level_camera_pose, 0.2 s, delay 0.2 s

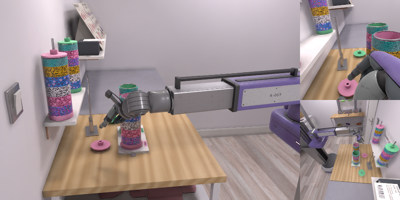R -170 430 947, -68 72 13, 12 -7 99, 19, tips 15 21 122, 15 73 123, 6 36 87, -9 31 78, -18 32 70. Base. Camera 611, 0 34 94, 100 0 0
R457607487432572513512493599019t500500500i500500500m500500500r500500500l500500500 B500500500

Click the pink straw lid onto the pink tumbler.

R455621498434568532541496591019t500501500i499500500r500500499l501500500
